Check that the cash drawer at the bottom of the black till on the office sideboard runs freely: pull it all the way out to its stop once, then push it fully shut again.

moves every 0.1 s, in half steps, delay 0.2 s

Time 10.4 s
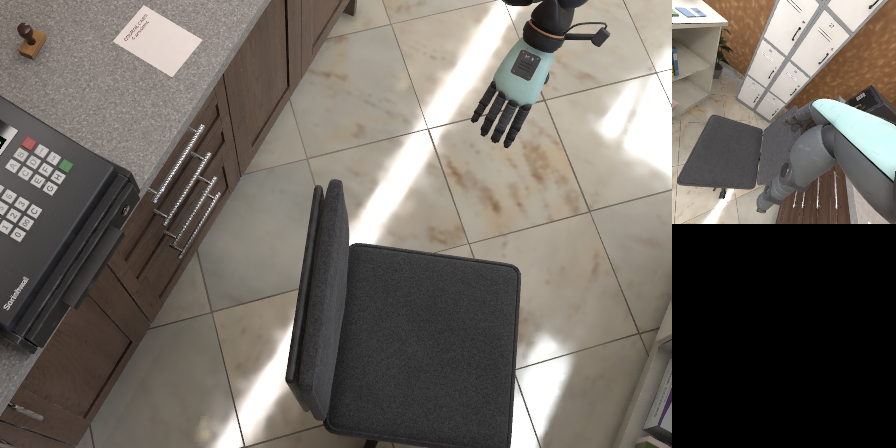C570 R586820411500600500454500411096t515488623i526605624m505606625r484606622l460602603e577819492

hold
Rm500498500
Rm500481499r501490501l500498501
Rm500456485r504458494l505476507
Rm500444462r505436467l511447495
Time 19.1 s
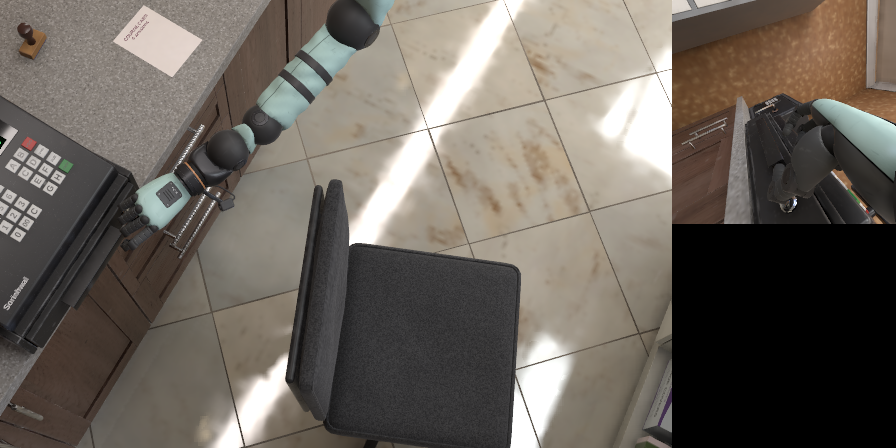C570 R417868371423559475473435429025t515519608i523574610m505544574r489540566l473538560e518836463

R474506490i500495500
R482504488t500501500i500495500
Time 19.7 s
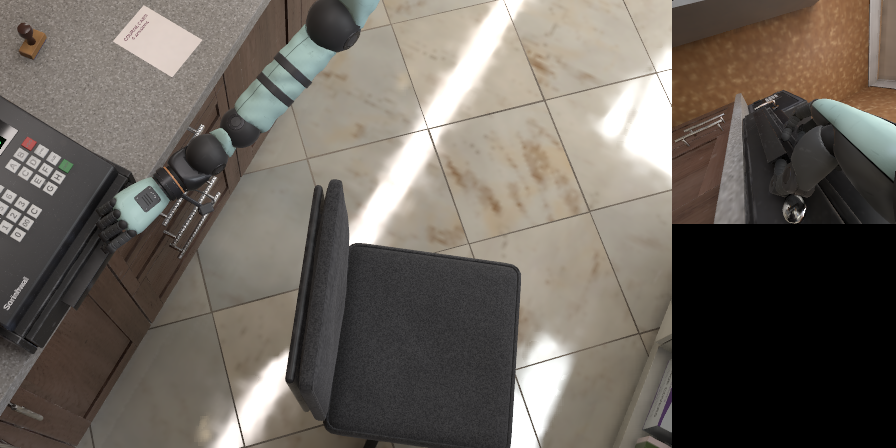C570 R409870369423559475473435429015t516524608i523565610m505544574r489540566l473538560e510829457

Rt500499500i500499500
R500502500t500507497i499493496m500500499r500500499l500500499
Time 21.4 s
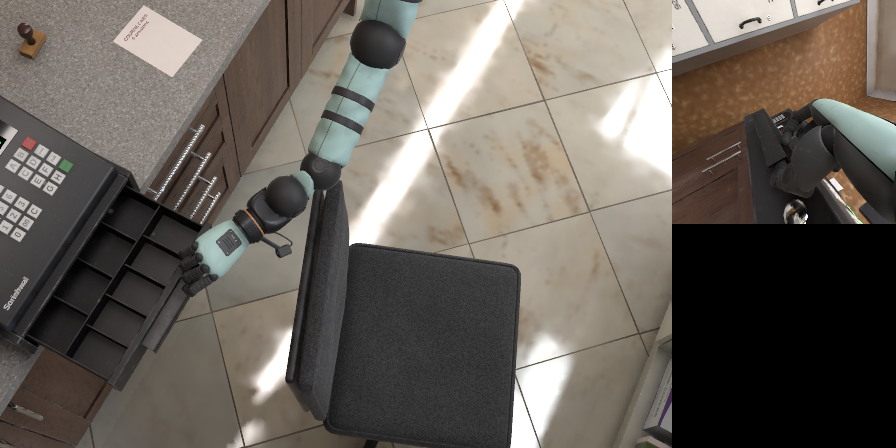C570 R447870348423558474474434430006t517529609i522556606m505544564r488541556l472539552e530834451

R585504454
R573504462
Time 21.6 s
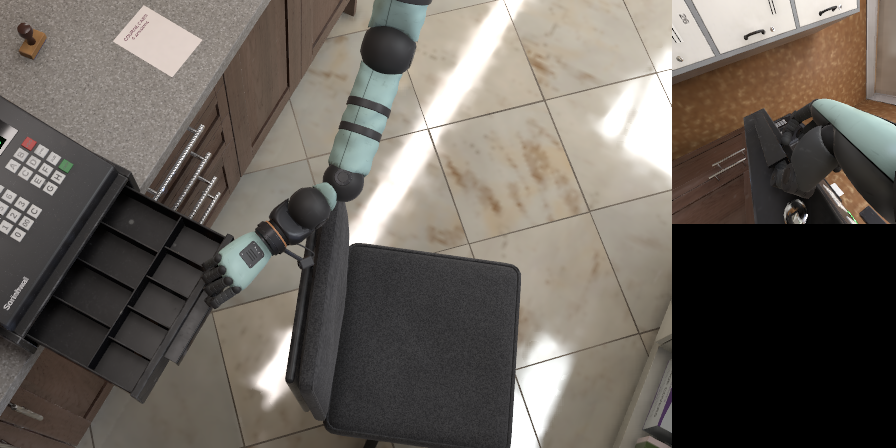C570 R457870343423558474474434430006t517529609i522556606m505545563r488542556l472540551e535833447

R556502470
R545502476
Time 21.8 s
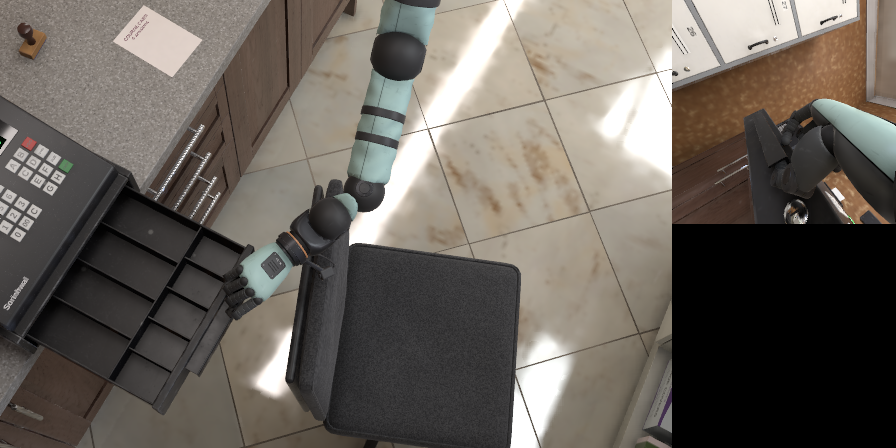C570 R466870339423558474474434430006t517529609i522556606m505545563r488543555l472540551e539831444

R533502481
R528502486t500519489i499490498l500501500
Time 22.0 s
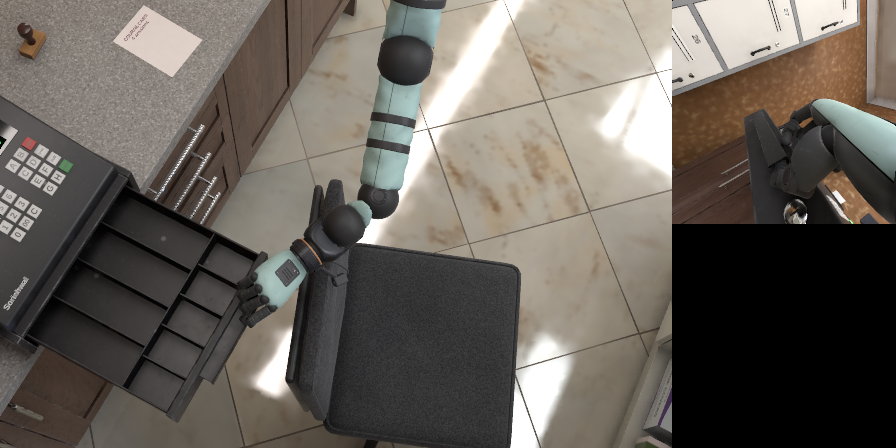C570 R471870336423558474474434430006t517529609i522556606m505545563r488543555l472540551e541829440

R521502489
R516502492
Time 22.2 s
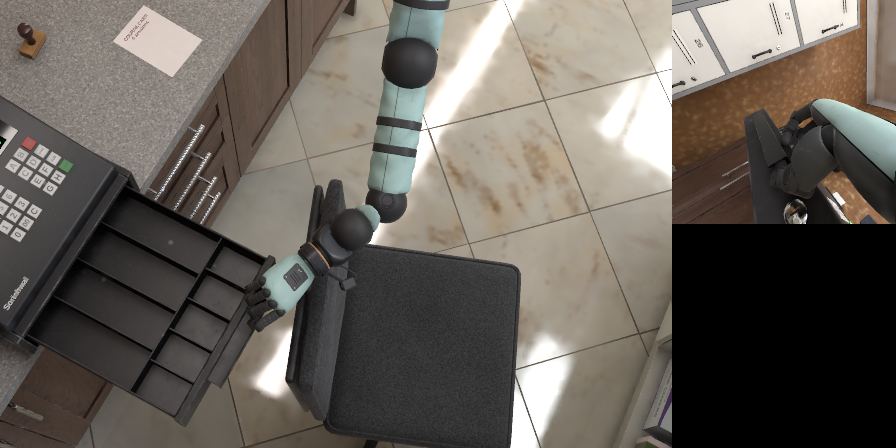C570 R474870334423558474474434430006t517529609i522556606m505545563r488543555l472540551e543827438

R514504491
hold
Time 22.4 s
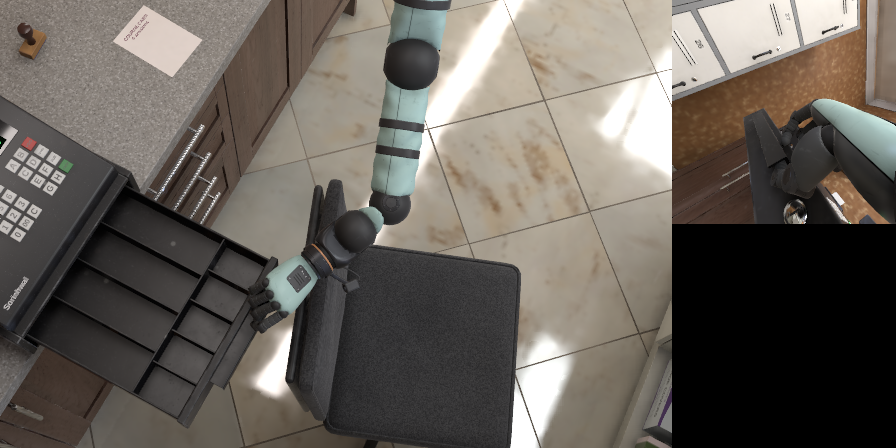C570 R475869334423558474473434430007t517529609i522556606m505545563r488543555l472541551e544826437

hold
R498504500t500519487i499491497
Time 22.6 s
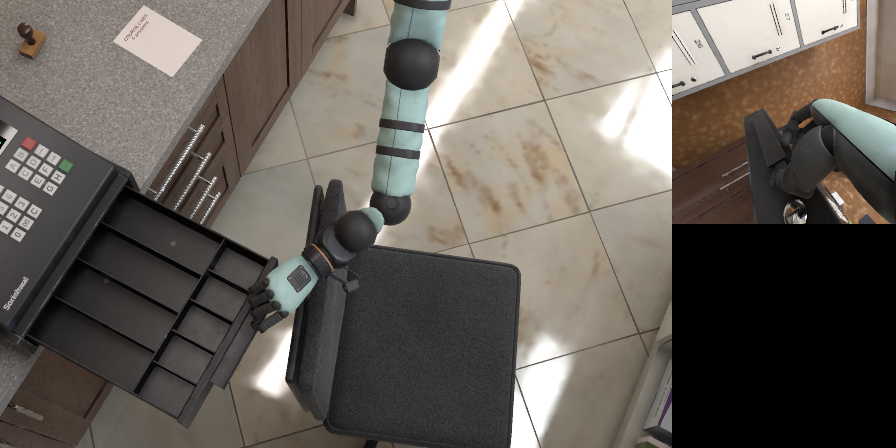C570 R475869334423558474473433430007t517529609i522556607m505545563r488543555l472541551e544826436

R482504508
R454504522
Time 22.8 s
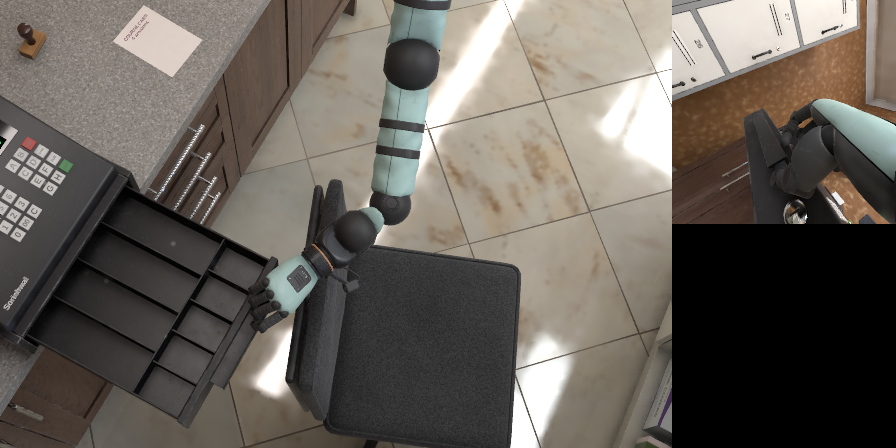C570 R475869334423558474473433430006t517529609i522556606m505545563r488543555l472541551e544826436

R428502536
R409502546
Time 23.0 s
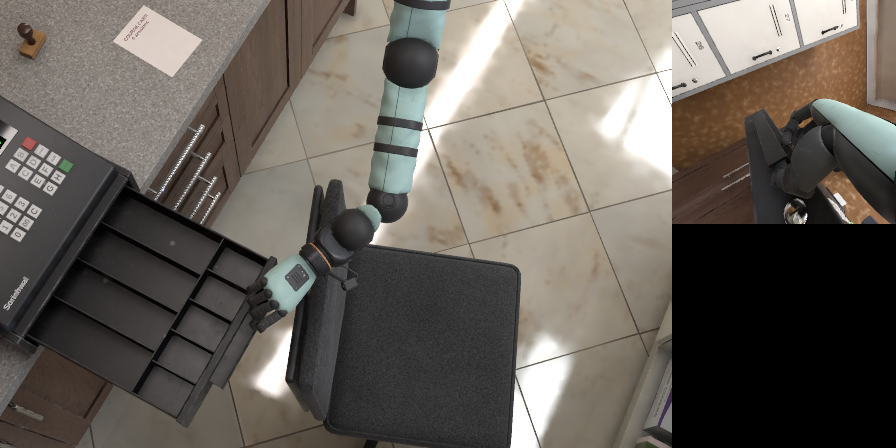C570 R474870335423558473474434430006t517529608i522557606m505545563r488543555l472541551e543828438

R402502551i499491499
R399502552
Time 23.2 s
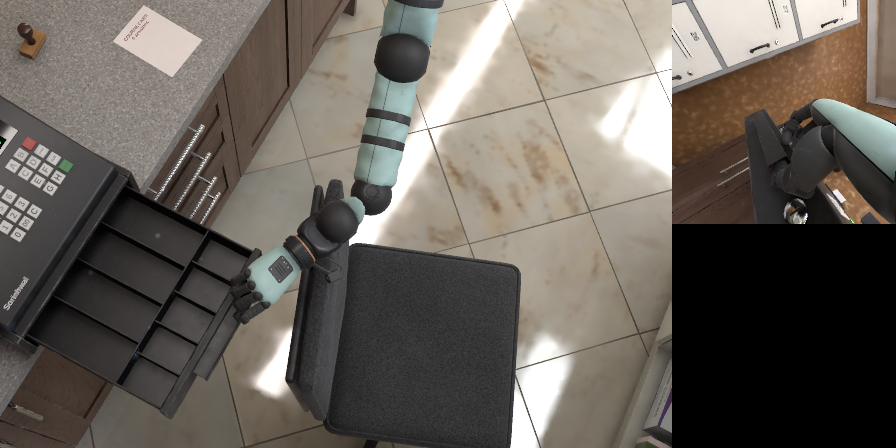C570 R465870339423558473474434430006t517530608i522557606m505545563r488543555l472541551e540830442

R397502553
R397502552
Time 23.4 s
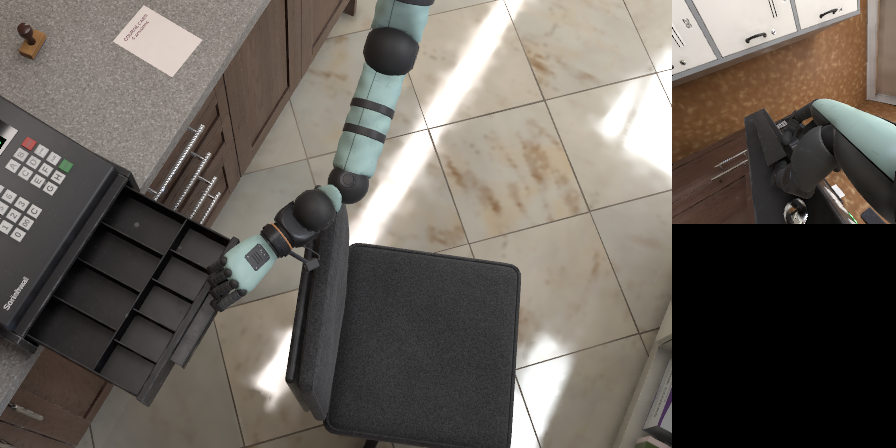C570 R455870345423558474474434430006t517530608i522557606m505545563r488543555l472541551e535833447

R397502553
R397502553
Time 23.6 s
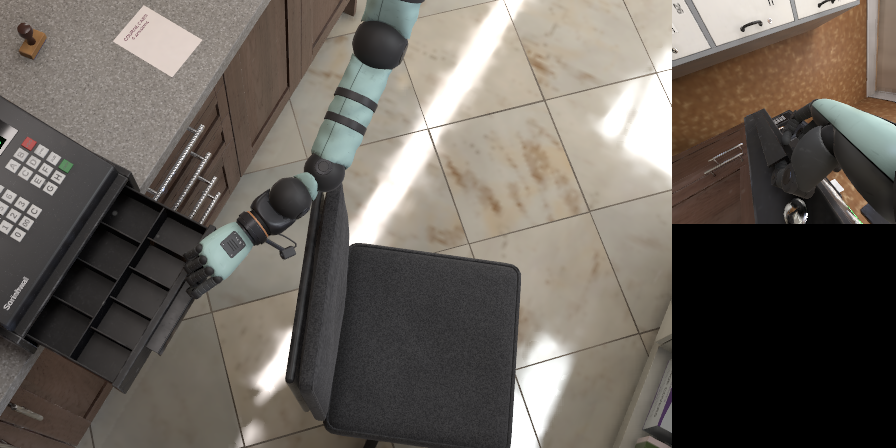C570 R444870350423558474474434430006t517530608i522557606m505545563r488543555l472541551e531834451

R399502552
R411502547i499492500
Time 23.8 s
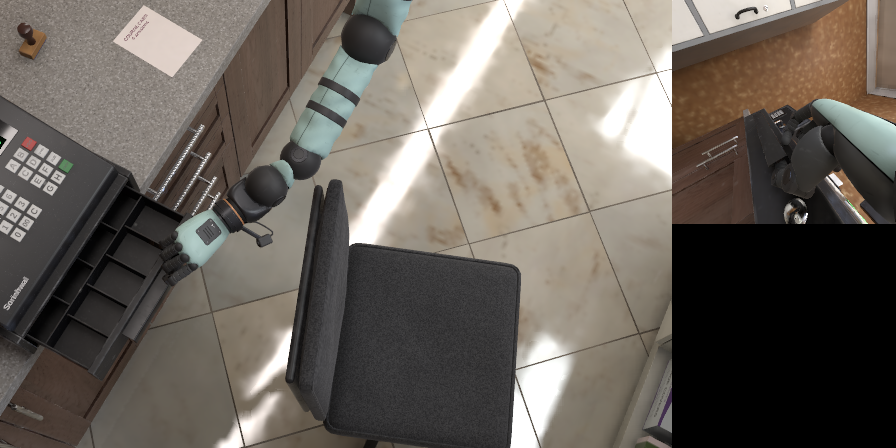C570 R433870356423558473474434430006t517530608i522557606m505545563r488543555l472541551e526834453

R425502538
R440502529
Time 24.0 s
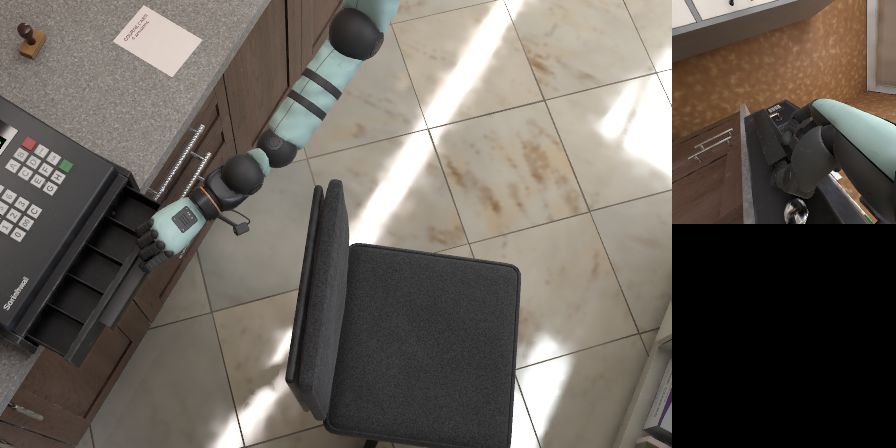C570 R423870361423558473474434430006t517530608i522557606m505545563r488543555l472541551e520833455

R451502523
R463502518t499519487
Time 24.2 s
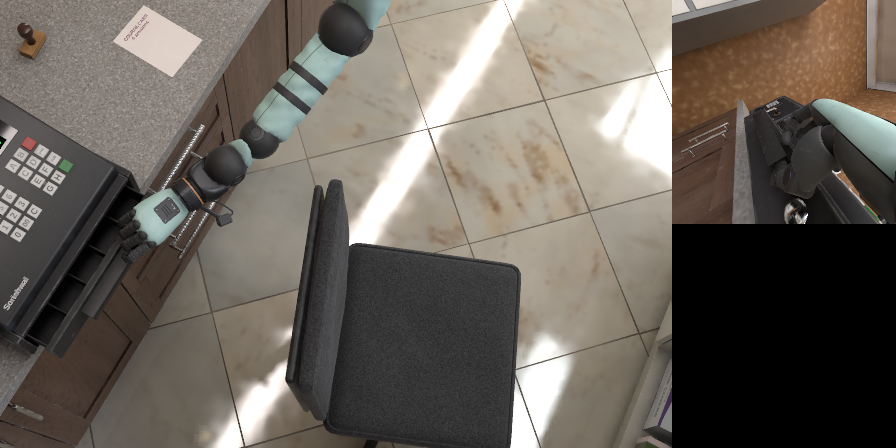C570 R416870365423558473474434430006t517530608i522557606m505545563r488543555l472541551e515831456

R472502514
R479502509
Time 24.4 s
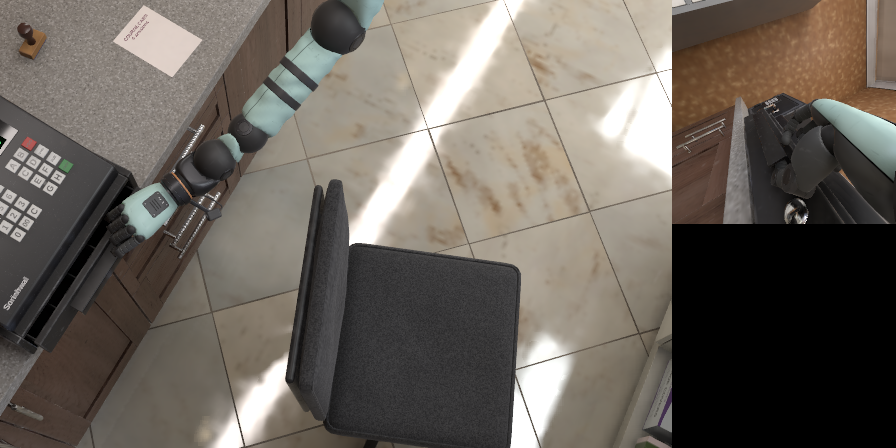C570 R412870367423558473474434430006t517530608i522557606m505545563r488543555l472541551e512830457

R484502506
R491502502
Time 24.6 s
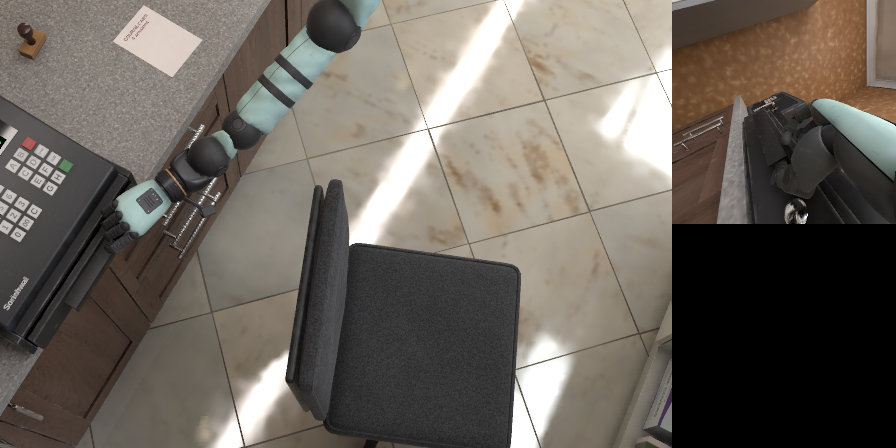C570 R409870369423558473474433430006t517530609i522557606m505545563r488543555l472541551e510829457

R491502502
hold
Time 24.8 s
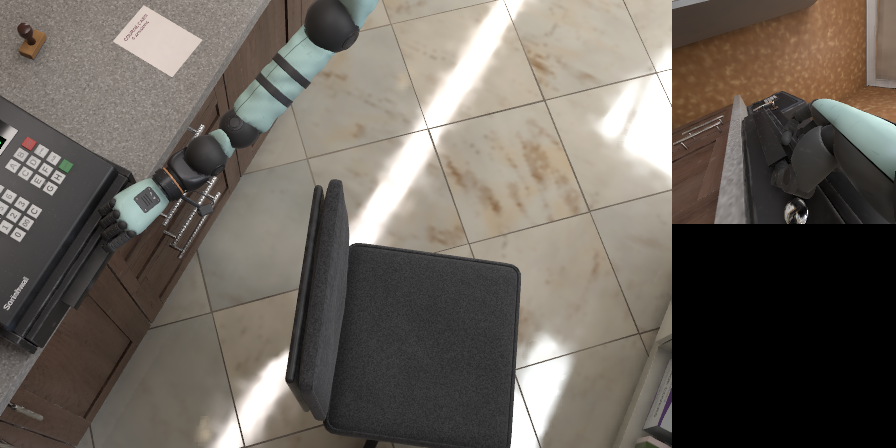C570 R409870369423558473474433430006t517530608i522557606m505545563r488543555l472541551e509828457

hold
R494502501t499511494i499496500
R496502501t500499500i500499500
Ri500500501
R498502501i500500501
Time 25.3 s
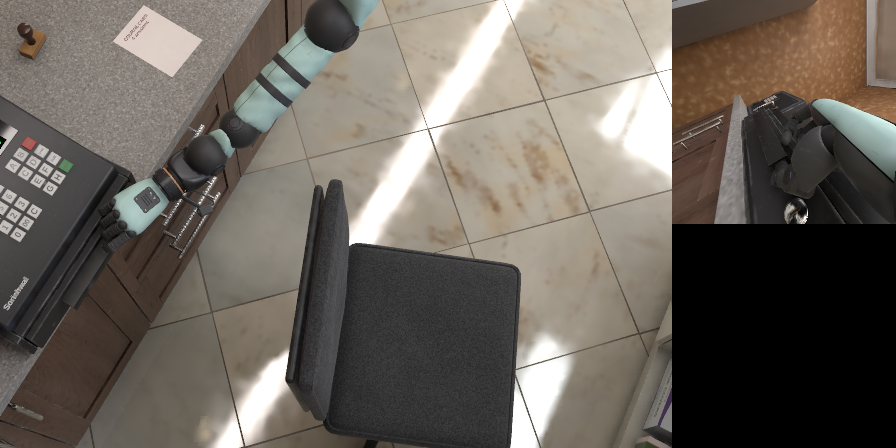C570 R408870369423558473474433430006t517530608i522557606m505545563r488543555l472541551e509828457

R501502504t499499500i500501501
R502502509t499499499i500502500
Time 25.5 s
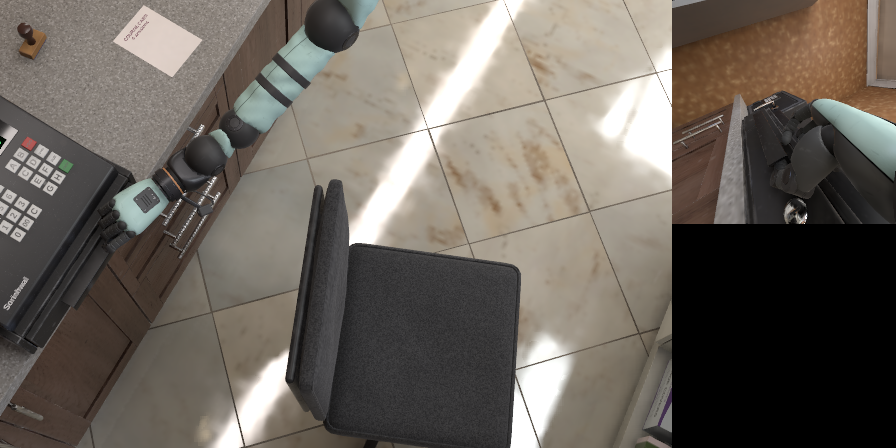C570 R408870369423558474474434430008t517528609i522557605m505545563r488543555l472541551e509828457

R506502516t499495499i500506501m500500501r500500501
R511498521t499492500i501511502m500499505r500498505l500498504
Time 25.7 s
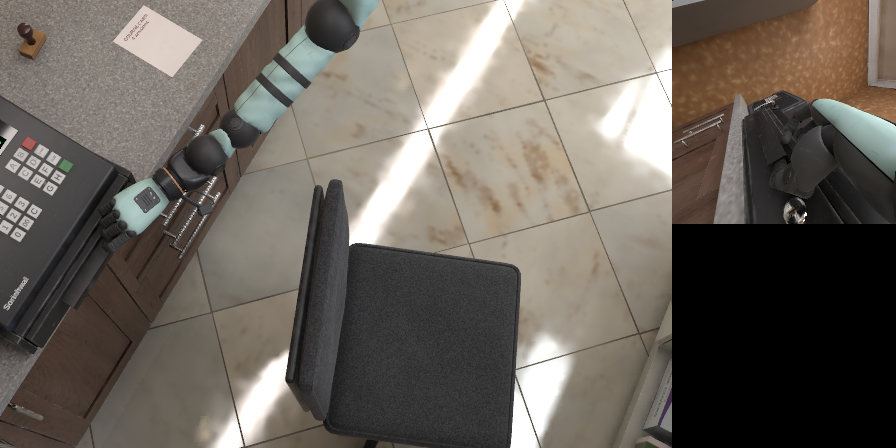C570 R409870369423559474474434429009t517528609i522559606m505545563r488543555l472541551e510829457

R519494523t499489500i502516503m500500506r500498507l500499504
R526492521t499489499m500500506r500498508l500499504
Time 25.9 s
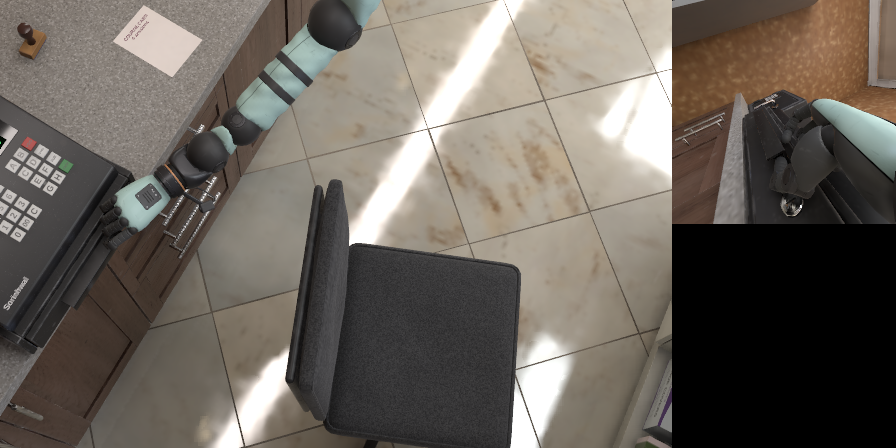C570 R409870371423559475473435429013t517525608i522562606m505545564r488543556l472541551e511830459

R542490514t500495499m500500506l500499504
R558486508t499500500m500499505r500500504l500498505
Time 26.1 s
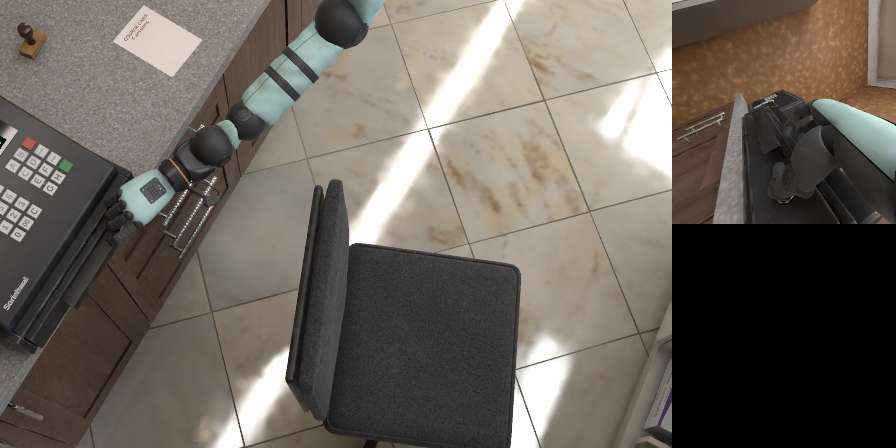C570 R412869374423559475473435429025t516518609i523572609m505544568r489541561l473539554e514834462

R570480498t500502500r500500502
R578478490
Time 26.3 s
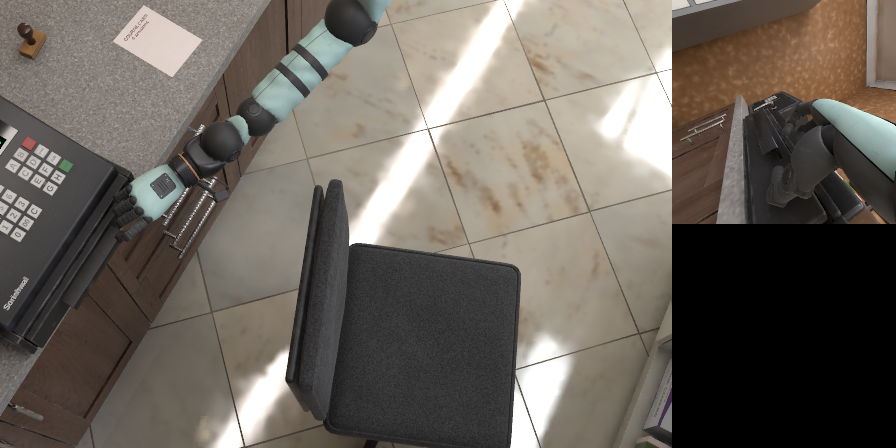C570 R417868375423559475473435429030t516515608i524576609m505544571r489540564l473539556e518837465

R573478487m500500501
R558482489
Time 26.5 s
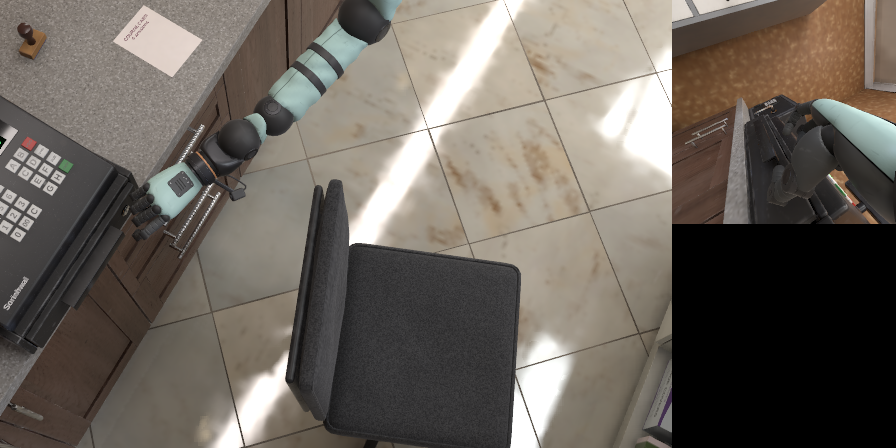C570 R426865375423559475473435429028t515517608i524576609m505543574r489540566l473538559e525841468

R532490493
hold
